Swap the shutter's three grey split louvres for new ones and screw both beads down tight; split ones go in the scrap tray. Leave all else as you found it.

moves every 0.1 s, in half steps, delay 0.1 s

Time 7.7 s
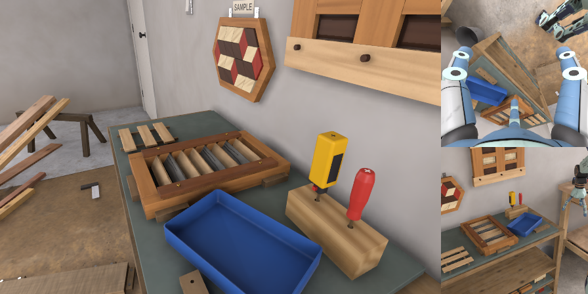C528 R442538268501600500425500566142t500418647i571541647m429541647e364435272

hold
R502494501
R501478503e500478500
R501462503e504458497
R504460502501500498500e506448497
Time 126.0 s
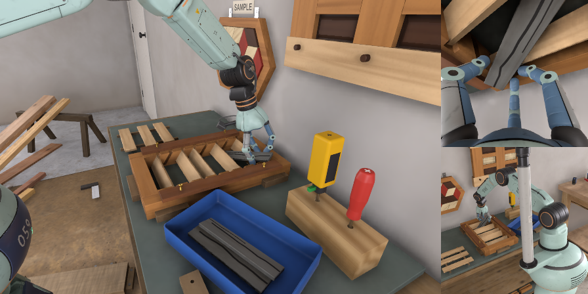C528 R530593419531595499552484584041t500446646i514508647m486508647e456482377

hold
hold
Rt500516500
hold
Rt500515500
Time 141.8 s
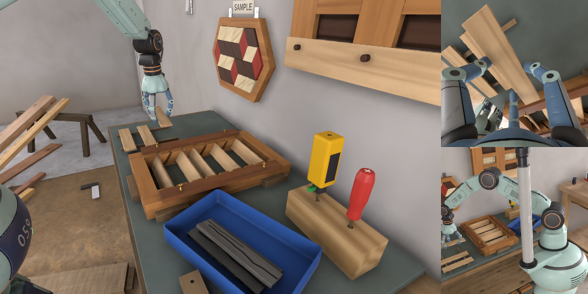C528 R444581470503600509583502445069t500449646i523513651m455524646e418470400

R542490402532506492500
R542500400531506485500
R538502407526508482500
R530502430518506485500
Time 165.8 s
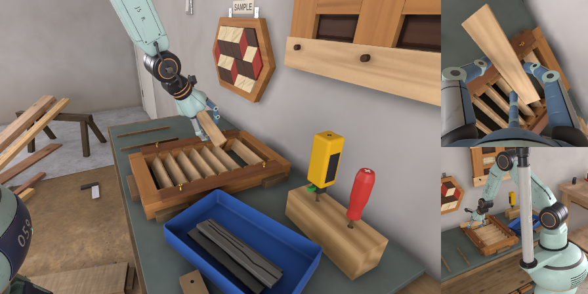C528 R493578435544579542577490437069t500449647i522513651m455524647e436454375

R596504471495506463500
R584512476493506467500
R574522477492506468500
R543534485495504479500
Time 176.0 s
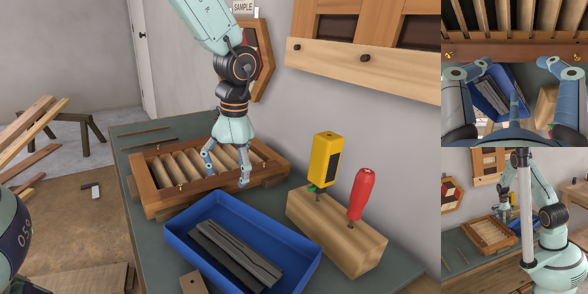C528 R507584379499600500600501494084t500450647i544525646m457525647e453458355

R497480505502448501500
R497500505502430501500
R499508506500422500500
R498508508500418500500
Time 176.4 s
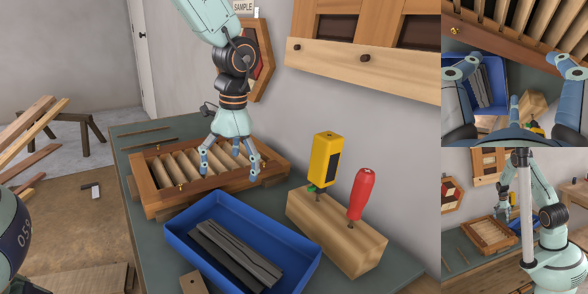C528 R506581380499600500593501536118t500433647i558533647m442533647e452455355

R498508508502418501500
R497508505502418501500
R497508505500418500500
R496508507500420500500
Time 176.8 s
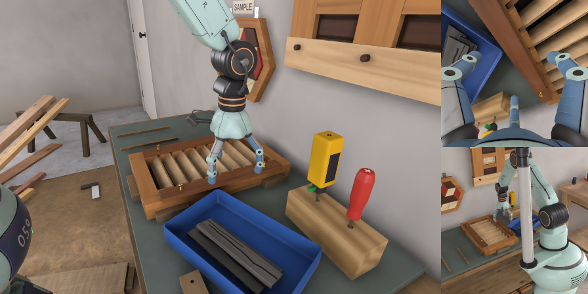C528 R506583381499600500554501584119t500432647i559533646m441534647e452457356

R496506507502420501500
R499506506502420501500
R499508506500422500500
R496508507500426500500
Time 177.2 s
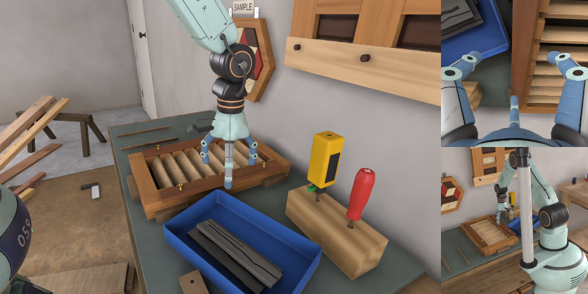C528 R505584383499600500496500600119t500432647i559533646m441534647e452457357

R497506505502442501500
R498504504502458501500
R499502502500478500500
R500500500500492500500
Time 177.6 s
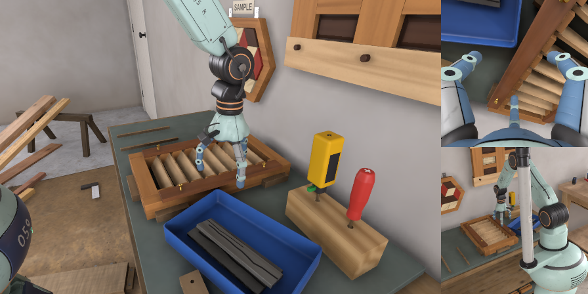C528 R505585384499600500458500591119t500432647i559533646m441534647e453458358

R500500500
hold
Rt500511500i501501500m499501500
Rt500526502
Rt500525501
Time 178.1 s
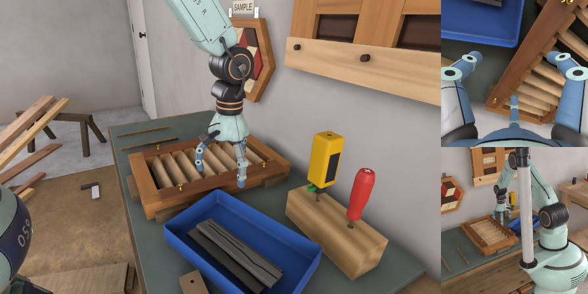C528 R505585384499600500456500590118t500434647i559534646m441534647e453458358

Rt500524499
Rt500523498
Rt500518498
Rt500510499
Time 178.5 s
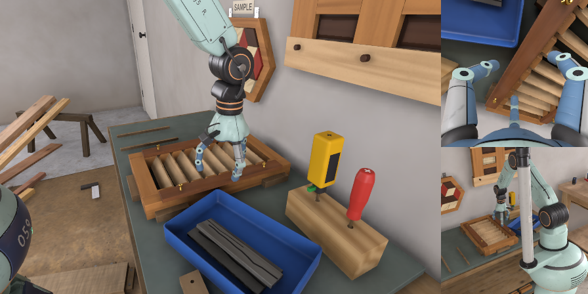C528 R505585384499600500457500590098t500466647i559534646m440535647e453458358

hold
hold
hold
R499516502499500497500
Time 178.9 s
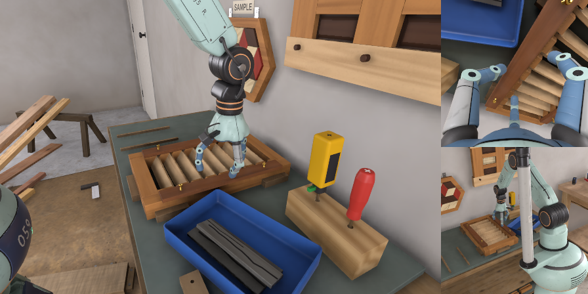C528 R505585384499600500457500590092t500476646i559534646m440535647e453458358

R496530503500502496500
R497532501
R501524498
R502514496
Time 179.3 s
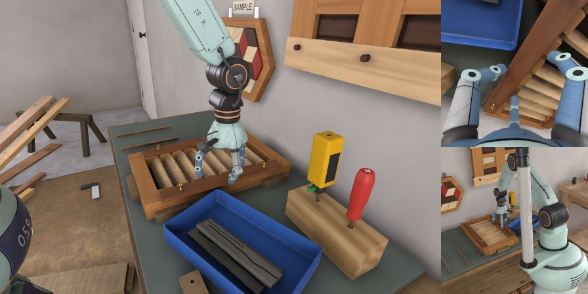C528 R504591384501600500457501590092t500476646i559534646m440535647e454461359

R502506496
R501504498
R500506500
hold
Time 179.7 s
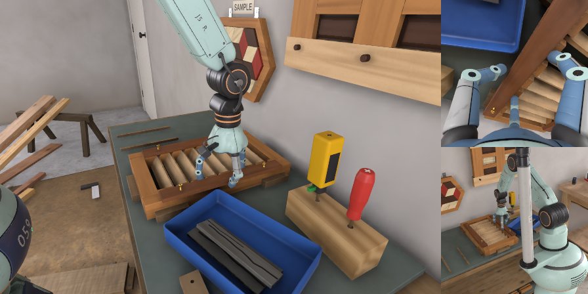C528 R504593383501600500457500590092t500476646i560534646m440535647e455462359

R500504500
R500504500498500499500i501501501
Ri500501501m499500499
Ri499500501
Ri499500501
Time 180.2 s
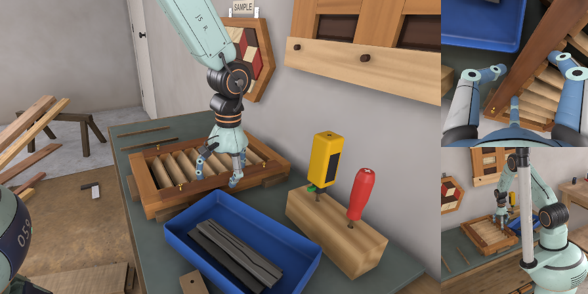C528 R505593383501600500457501590092t500476646i560535647m440535646e455462359

hold
Rt500504502m500500501
hold
Rt500504502
Rt500505500m501500500
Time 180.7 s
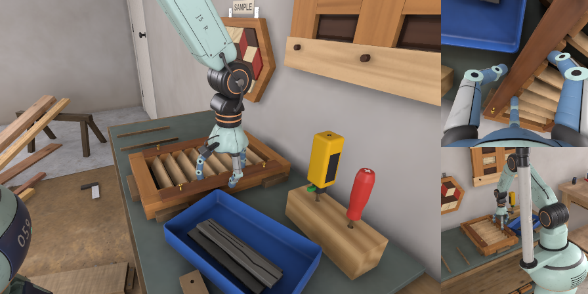C528 R505593383500600500457501590091t500478648i560534647m439535647e455462359

Rt500507500
Rt500508499m502499500
Rt500508499
Rt500510497m501499500
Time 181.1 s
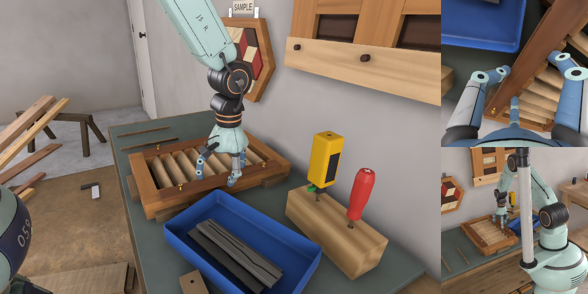C528 R505593383500600500457500590086t500485648i560535647m440535647e455462359

Rt500511495
Rt500513493m500497500
Rt500514493m500495501
Rt500513493m500492502
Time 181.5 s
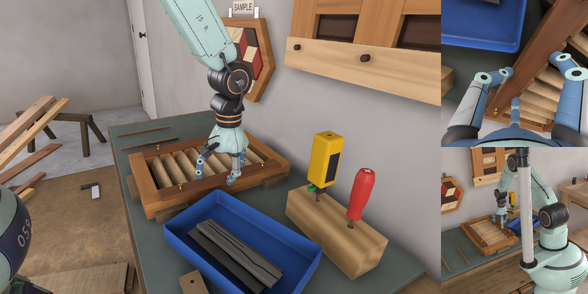C528 R505593383500600500457501590085t500489647i560537647m440537646e455462359

Rm502491502
hold
hold
hold
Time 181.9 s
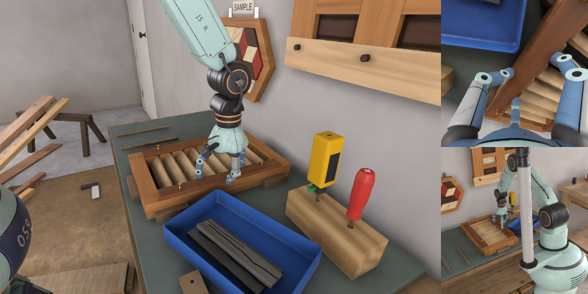C528 R505593383501600500457501590085t500491646i560539647m440538647e455462359

hold
R500504500t500499501
hold
R501498498m502493501
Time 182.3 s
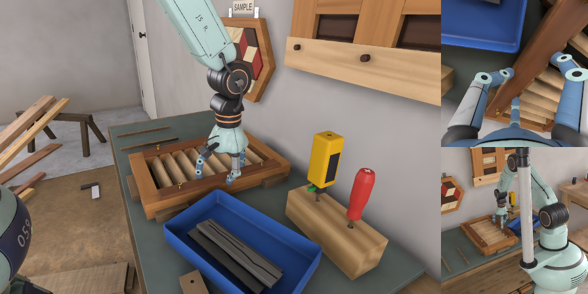C528 R505593383501600500457501590085t500490646i560539647m440538647e455462359

R501492498t500503499i499498501m502496501
R500486500i500499500m502499500
R500482500t500503498
R500482500
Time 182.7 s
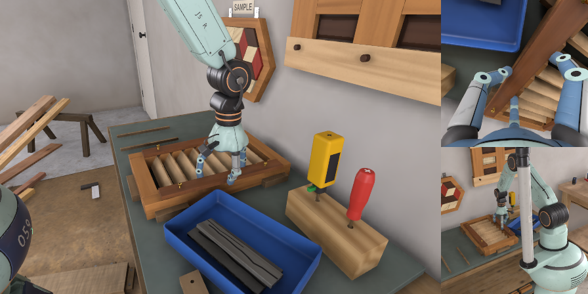C528 R505591383501600500457501590086t500487648i560538647m440534647e454461359

R500484500
R499490502
R498496504500498500500
hold
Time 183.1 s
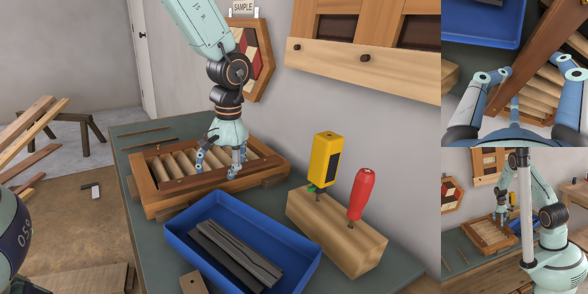C528 R505588383502600499457501590086t500487648i560538647m440535647e453459358

hold
R500500500
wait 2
R500500500500498500500
R499500502500496500500
R499500502500496500500
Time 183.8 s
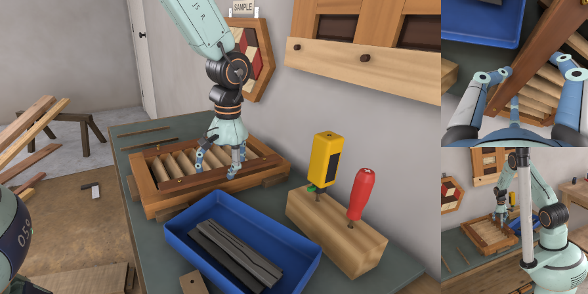C528 R505588383502600499456501590086t500487648i560538647m440535647e453459358

hold
hold
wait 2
R500502500
R500504500
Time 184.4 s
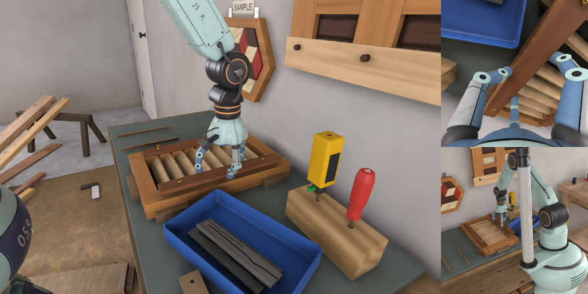C528 R504588384502600499454501589086t500487648i560538647m440535647e453459358

R500508500
R500510500
R500514500
R501514498
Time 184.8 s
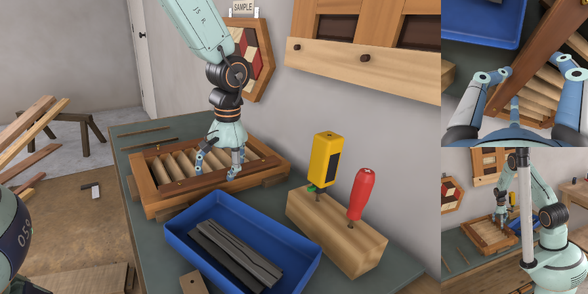C528 R504590384502600499454501589086t500487648i560538647m440535647e453460359

R501512498
R500510500
hold
hold
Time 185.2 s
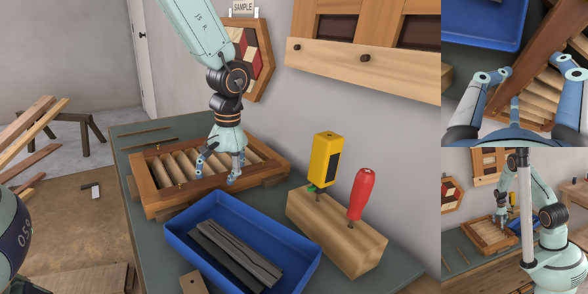C528 R505592384502600499454501589086t500487648i560538647m440535647e455462359

Rt500502499m501497500
Rt500501499i500498500m501496500
Rt500501500m501495501
Rt500497499i501501500m499501500
Rt500497499i500500501m500502501
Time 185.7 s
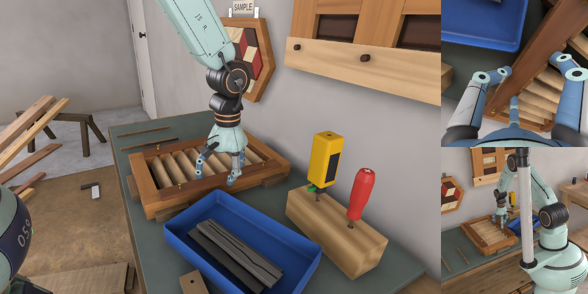C528 R504592384501600499454501589086t500486648i560537647m440533647e455462359

Rt500497499i499500501m501504500
Rt500497499i500500501m499502500
Rt500496500i501501501m497501500
Rt500495500i502501500
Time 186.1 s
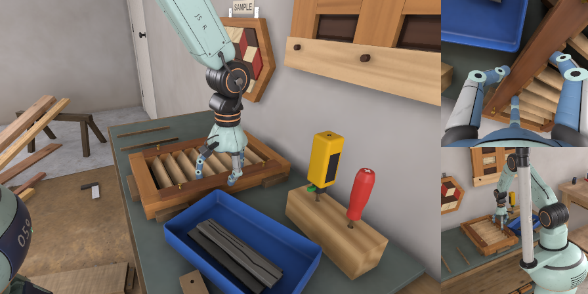C528 R504592384501600499454501589090t500482647i560538648m440536647e455462359

Rt500494501i504502499m497501500
Rt500494501i506504498m497501500
Ri506504498m497501500
Rt500498500i502501499
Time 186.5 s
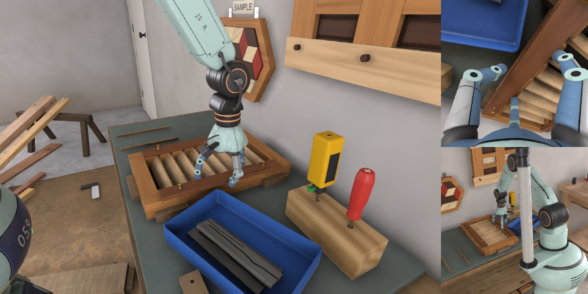C528 R504592384501600499454501589101t500475648i565541647m436537647e455462359

Rt500500499i500498500
Rt500501499
Ri500497500
hold
R498500504
R498498508
R498490508
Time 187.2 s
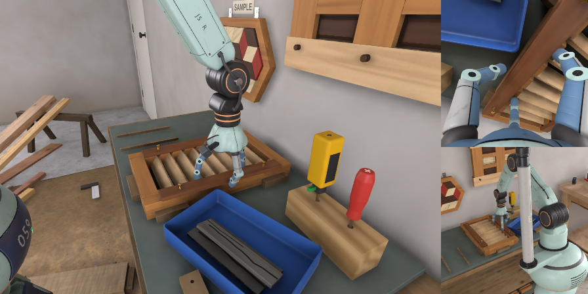C528 R504592384502600499454501589102t500475647i566538646m434538647e454462359

R497480505
R498470504
R498466504
R499478502
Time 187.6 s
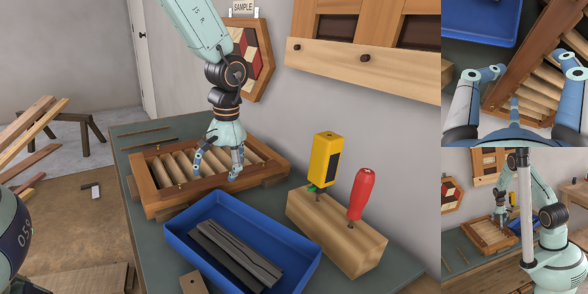C528 R504588385502600499454501589102t500475647i566538646m434538647e453459359

hold
R500500500
hold
R500500500500502500500t500484501i480488501m520488500
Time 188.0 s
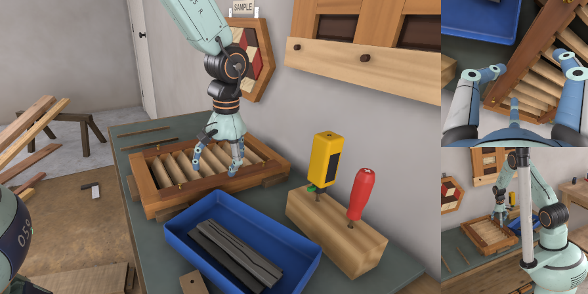C528 R504585385502600499454501589102t500475647i566538646m434538647e451458359

R501500498500518500500t500475500i477487500m523487499
R502500496500536500500m519489499
R502500496500546500500
R503500495500552500500
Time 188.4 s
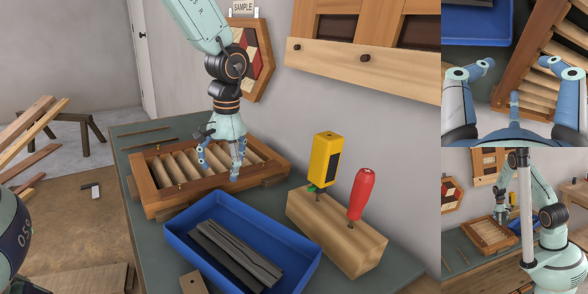C528 R504585385501600499471501596085t500452647i545526647m455526647e451458359

R501498494500552500500
R501498494501552498500
R503500495501552498500
R502500496500552500500
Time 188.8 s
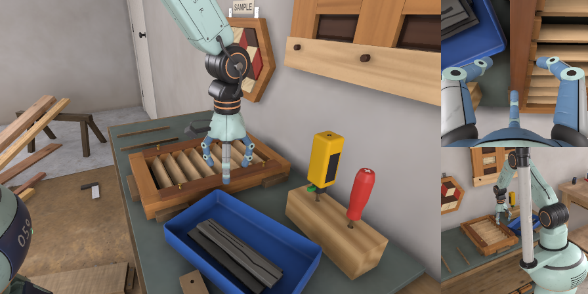C528 R504585384502600499511501599084t500450647i543525646m456525647e452457358

R502500496502552501500
R503498495500552500500
R503498495500554500500
R502500496500554500500
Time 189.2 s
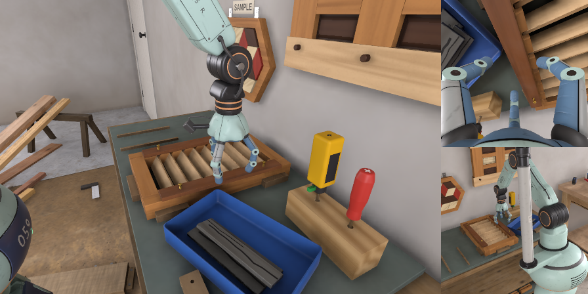C528 R505585383501600499549500587084t500450647i543525646m456525647e452458358

R502500496500552500500
R503500495501550498500
R503498495501552498500
R500498496500552500500
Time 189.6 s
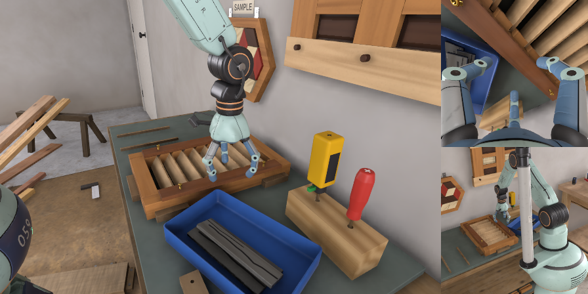C528 R505585382501600499579499561084t500450647i543525646m456525647e452457357

R500500496500552500500
R503500495500554500500
R503500495500554500500
R503500495500552500500
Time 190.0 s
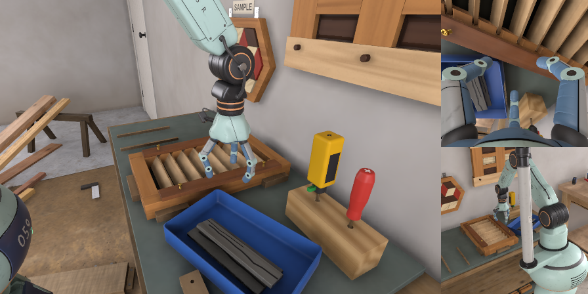C528 R506585381501600499597499525084t500450647i543525646m456525647e452457356

R502500496501546498500
R502498496501536498500
R501498498500522500500
hold
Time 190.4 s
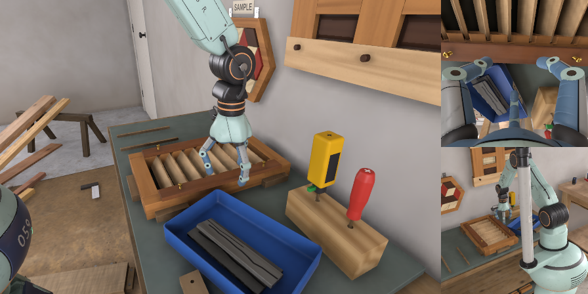C528 R506585380501600499600499494084t500450647i543525646m456525647e453457356

hold
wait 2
R501502503500522500500
R502502508500544500500
R505504512500558500500
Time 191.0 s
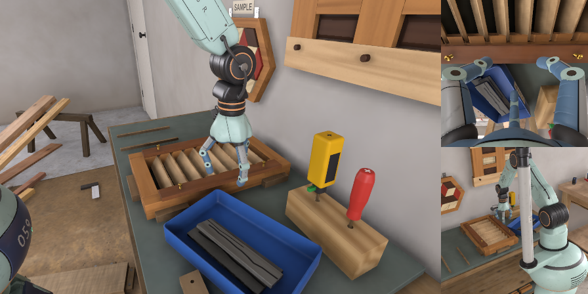C528 R506585380501600499599499486084t500450647i543525646m456525647e453457356

R506504515500568500500
R506506515499572502500
R507504516500574500500
R506504515500572500500
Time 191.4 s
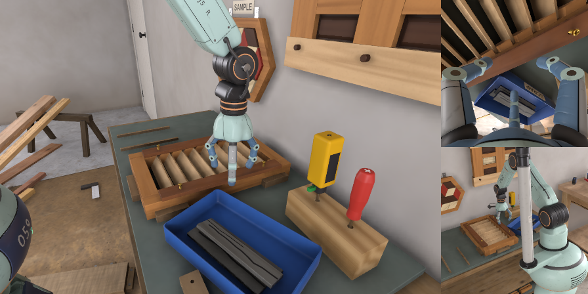C528 R507586383500600499581500441084t500450647i543525646m456525647e454460358

R506508515500566500500
R503524511500544500500
R501538507500522500500
R498528508
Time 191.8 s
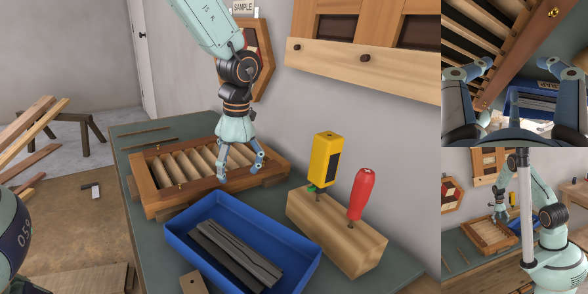C528 R508588386499600499546500411084t500450647i543525646m456525647e455463359

R497512510
R494502511
R494500511
R495500509
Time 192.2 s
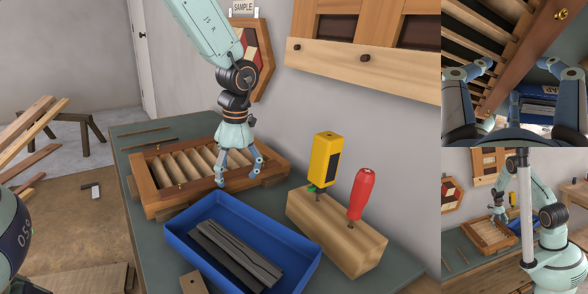C528 R508592388499600499544500410084t500450647i543525646m456525647e456465361

R497500510
R496500511
R494500511
hold
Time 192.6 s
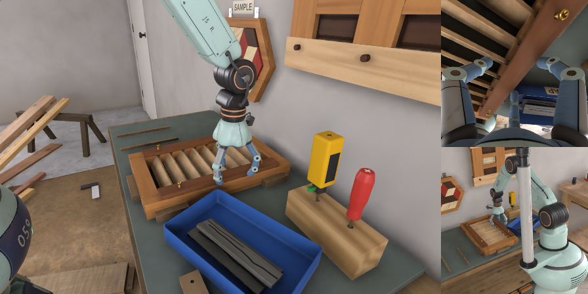C528 R507592390499600499544500410084t500450647i543525646m456525647e455465362

hold
hold
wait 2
R502500496t500502500i496497500m504498500
R504498493t500509499i487492498m513493498
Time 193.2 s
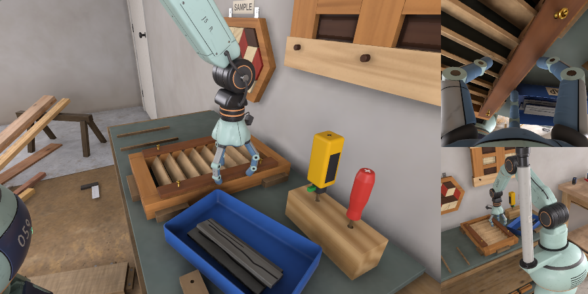C528 R506592391499600499544500410084t500450647i543525646m456525647e455465363

R504490493t500503500i495496500m506497500
R503480495t500499500i502501500m498501500
R502470496
R503464495
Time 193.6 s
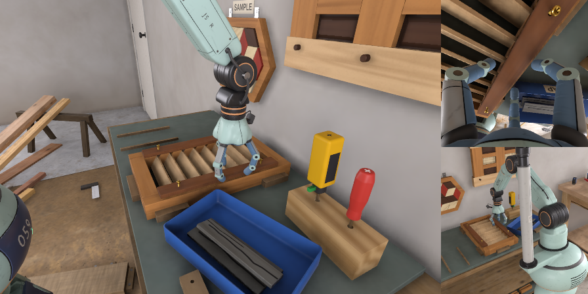C528 R507590390499600499544500410071t500454647i537521646m463521646e455464361

R508466477502494496500m498501500
R516470459502486492500
R523468437502480488500
R529462422504476484500
